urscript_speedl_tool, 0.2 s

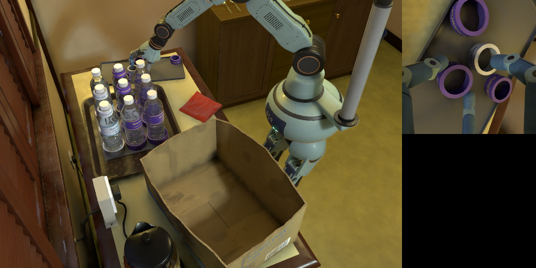R -257 984 1318, -50 86 12, -20 -25 95, 60, tips 0 -38 147, 33 19 147, -33 20 147. Base. Camera 1021, 0 73 69, 100 0 0

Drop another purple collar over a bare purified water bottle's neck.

speedl(in_tool([0.000, 0.000, 0.000, 0.00, 0.00, 0.00]), a=5)
rq_move(159)
set_thumb([0.000, 0.039, 0.000])
set_index([-0.022, -0.017, 0.000])
set_middle([0.027, -0.017, 0.000])
set_base([0.000, 0.000, 0.00])
